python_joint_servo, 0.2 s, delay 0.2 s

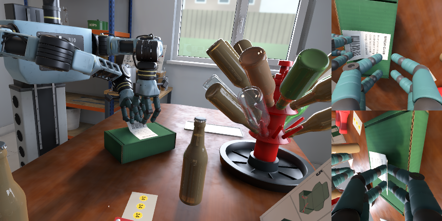R joints 87 -11 -106 90 -130 100 124, 450 82 846, 66 -25 -71, -67 24 -71, 0, tips 19 -4 129, 19 5 129, -19 5 130, -19 -5 130. L joints 93 15 -94 73 -87 87 45, 535 35 892, 2 -1 -100, 97 -22 2, 15, tips 19 16 131, 19 -16 131, -19 -16 131, -19 16 131. Torso joints 619. Base. Camera 983 -517 1136, -53 80 -29, 82 57 7
right.servo_j([1.520, -0.199, -1.854, 1.563, -2.275, 1.748, 2.158])
right.gripper.move(0.000)
right.move_thumb(0.019, -0.004, 0.129)
right.move_index(0.019, 0.005, 0.129)
right.move_middle(-0.019, 0.005, 0.130)
right.move_ring(-0.019, -0.005, 0.130)
left.servo_j([1.631, 0.257, -1.637, 1.272, -1.520, 1.520, 0.788])
left.gripper.move(0.015)
left.move_thumb(0.019, 0.016, 0.131)
left.move_index(0.019, -0.016, 0.131)
left.move_middle(-0.019, -0.016, 0.131)
left.move_ring(-0.019, 0.016, 0.131)
torso.move(0.619)
base.move(0.000, 0.000, 0.000)

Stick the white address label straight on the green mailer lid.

right.move_thumb(0.019, 0.021, 0.112)
right.move_index(0.019, -0.032, 0.096)
right.move_middle(-0.019, -0.034, 0.095)
right.move_ring(-0.019, 0.034, 0.097)
left.servo_j([1.584, 0.347, -1.671, 1.392, -1.562, 1.460, 0.828])
left.gripper.move(0.016)
left.move_ring(-0.019, 0.016, 0.132)
base.move(0.000, 0.000, -0.001)
